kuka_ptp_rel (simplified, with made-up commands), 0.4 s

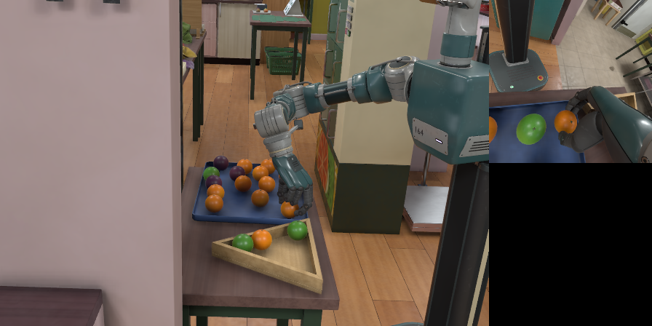R joints 61 45 -67 110 94 -86 -60, 417 -86 806, 9 -18 -98, -49 85 -20, 39, tips 15 20 124, 23 73 125, 7 73 125, -10 40 63, -21 39 57. Torso joints 595. Camera 973 1044 1419, -33 -87 -37, -94 34 3

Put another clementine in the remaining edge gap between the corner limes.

PTP_REL {A1 5.14, A2 -5.23, A3 0.87, A4 -2.83, A5 0.99, A6 -1.62, A7 9.16}
GRIP(23.1)
SET_thumb({thumb_x 0.1, thumb_y 1.8, thumb_z -0.3})
SET_index({index_x 0.2, index_y -1.3, index_z 0.0})
SET_middle({middle_x 0.0, middle_y -1.0, middle_z 0.0})
SET_ring({ring_x 0.2, ring_y -0.1, ring_z -3.8})
SET_little({little_x -0.5, little_y 0.6, little_z -2.8})
